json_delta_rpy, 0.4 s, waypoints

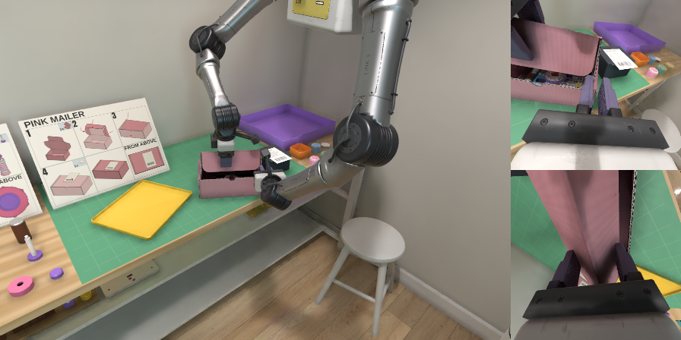R 318 -68 141, -5 -28 -96, 18 94 -28, 57. L 207 32 121, -17 -98 -14, -99 17 1, 12. Base. Camera 557 866 664, -30 -80 -51, -94 34 3

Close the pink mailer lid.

{"right": {"position": {"x": 1.7, "y": 11.6, "z": -26.5}, "rotation": {"roll": -13.9, "pitch": 2.8, "yaw": -0.1}, "grip": 0.60}, "left": {"position": {"x": -0.2, "y": -0.2, "z": -0.4}, "rotation": {"roll": -0.1, "pitch": 0.0, "yaw": 0.0}}, "base": {"forward": -0.1, "left": 0.1, "turn_left": 0.0}}
